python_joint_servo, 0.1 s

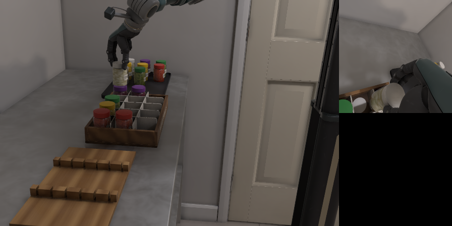R joints 60 33 -83 99 28 -98 110, 556 -116 171, 1 0 -100, 70 -71 1, 39, tips 15 19 124, 23 73 125, 6 74 125, -10 42 56, -22 42 51. Torso joints 871. Base. Camera 316 1021 446, 6 -93 -36, -100 -8 3
arm.servo_j([1.045, 0.571, -1.440, 1.723, 0.496, -1.710, 1.922])
arm.gripper.move(0.039)
arm.move_thumb(0.015, 0.019, 0.124)
arm.move_index(0.023, 0.073, 0.125)
arm.move_middle(0.006, 0.074, 0.125)
arm.move_ring(-0.010, 0.042, 0.056)
arm.move_little(-0.022, 0.042, 0.051)
torso.move(0.871)
base.move(0.000, 0.000, 0.000)

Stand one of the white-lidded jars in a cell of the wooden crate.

arm.servo_j([1.051, 0.512, -1.443, 1.680, 0.494, -1.723, 1.930])
arm.gripper.move(0.025)
arm.move_thumb(0.016, 0.033, 0.122)
arm.move_index(0.022, 0.065, 0.124)
arm.move_middle(0.006, 0.067, 0.123)
arm.move_little(-0.021, 0.041, 0.052)
